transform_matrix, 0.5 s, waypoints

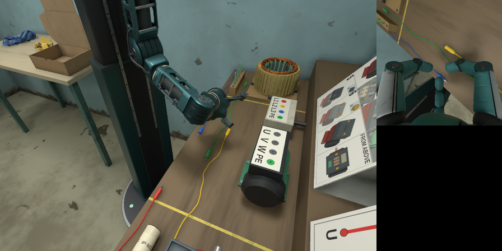R 218 161 858, -20 49 -85, 32 -78 -53, 29, tips 0 -23 137, 19 11 136, -19 11 136. Base. Camera 627 -317 1355, -59 47 -65, 65 76 -5
matrix: 0.925 0.324 -0.200 0.218 0.381 -0.781 0.495 0.161 0.004 -0.534 -0.846 0.858; gripper: 0.029; thumb: 0.000 -0.023 0.137; index: 0.019 0.011 0.136; middle: -0.019 0.011 0.136
base: 0.000 0.000 0.000

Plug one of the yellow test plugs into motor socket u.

matrix: 0.921 0.331 -0.203 0.238 0.389 -0.778 0.493 0.168 0.005 -0.533 -0.846 0.838; thumb: 0.000 -0.023 0.136; index: 0.019 0.012 0.137; middle: -0.019 0.011 0.137
